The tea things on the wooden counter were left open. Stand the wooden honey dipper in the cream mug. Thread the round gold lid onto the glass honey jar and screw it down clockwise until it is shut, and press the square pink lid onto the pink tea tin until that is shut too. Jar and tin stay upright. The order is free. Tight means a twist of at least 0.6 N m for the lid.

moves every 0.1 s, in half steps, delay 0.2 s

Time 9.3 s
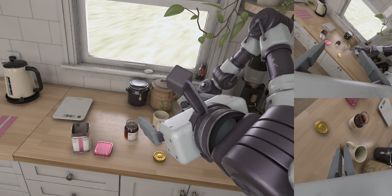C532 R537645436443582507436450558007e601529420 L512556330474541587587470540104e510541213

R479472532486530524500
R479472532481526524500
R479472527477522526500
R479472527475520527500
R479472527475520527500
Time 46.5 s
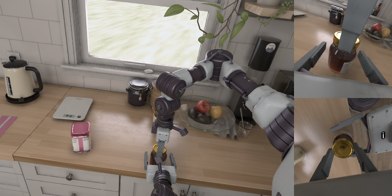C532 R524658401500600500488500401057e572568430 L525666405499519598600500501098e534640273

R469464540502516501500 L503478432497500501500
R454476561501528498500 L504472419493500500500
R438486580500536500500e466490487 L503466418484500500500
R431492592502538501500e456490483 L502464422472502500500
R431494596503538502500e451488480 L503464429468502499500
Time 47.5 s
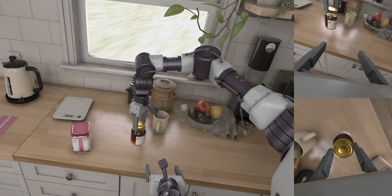C532 R500653434501600499446499416057e558564424 L525655377498544590600500502098e518632250

R480520530 L504498498
R491524515
R498516503
R501504498
hold
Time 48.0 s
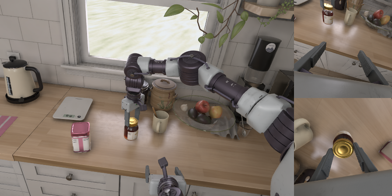C532 R493658444500600500436500423057e546568417 L525654376499547588600500501098e515628250

L502498497
hold
R505500496500502500520
hold
hold
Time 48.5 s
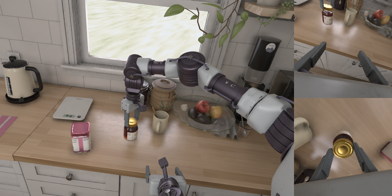C532 R492658444500600500436500423057e545569417 L525654376499547588600500501098e515628250

hold
hold
hold
R505484496
R505464496
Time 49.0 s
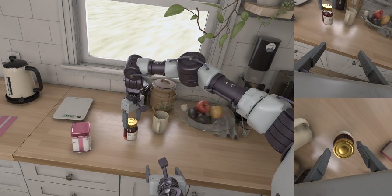C532 R493658444500600500436500423078e545569417 L525654376499547588600500501098e515628250

R510446492505500503500
R516436484510500511500
R526434476518500517500e592466548
R534438471523500523500e604478548
R534444467526500527500
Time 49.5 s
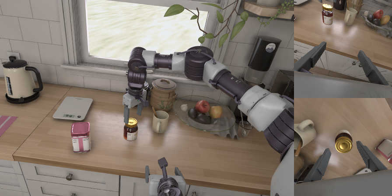C532 R494649442496600504436501423078e551565420 L525654376499547588600500501098e515628250

R533446464526500530500
R530448465525498529500
R532450466524498526500
R529456471520500521500e542502508
R523464477516500516500e528488503
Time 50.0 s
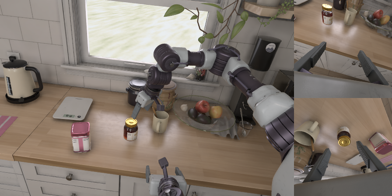C532 R502635435473593526435502424078e576563430 L525654376499547588600500501098e515628250

R514478485510500511500e516484500
R508490491
hold
hold
hold
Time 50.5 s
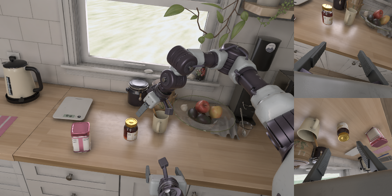C532 R506629431463586535435503424078e583562432 L525654376499547588600500501098e515628250

hold
hold
hold
hold
hold
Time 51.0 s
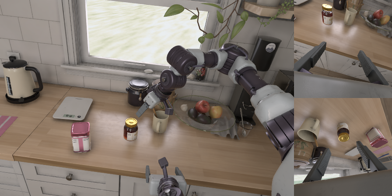C532 R506630431464587534435503424078e584562432 L525654376499547588600500501098e515628250

hold
hold
hold
hold
hold
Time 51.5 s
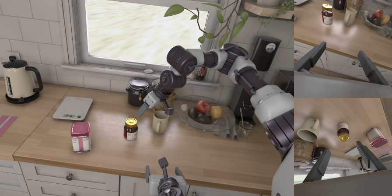C532 R506630431464587534435503424078e584562432 L525654376499547588600500501098e515628250

done
